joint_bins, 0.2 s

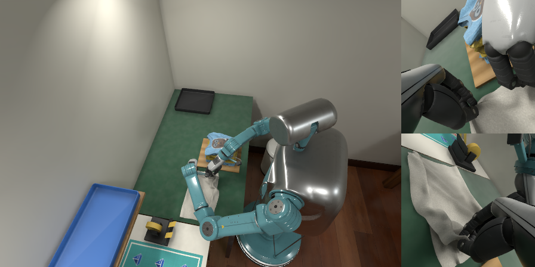R joints 41 23 -60 114 27 -69 21, 425 9 43, 5 5 -100, 67 74 7, 0, tips 16 42 122, 21 57 124, 4 55 123. L joints 57 22 -57 85 60 -63 -16, 532 40 46, 0 1 -100, -45 89 1, 0, tips 16 -42 122, 20 -56 124, 4 -56 124. Torso joints 283. Base. Camera 198 575 1195, 28 -55 -78, -92 -40 -5

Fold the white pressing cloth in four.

129 129 127 125 134 131 122 0 128 128 128 128 128 128 128 128 128 128 128 128 128 128 128 128 0 128 128 128 128 128 128 128 128 128 128 128 128 128
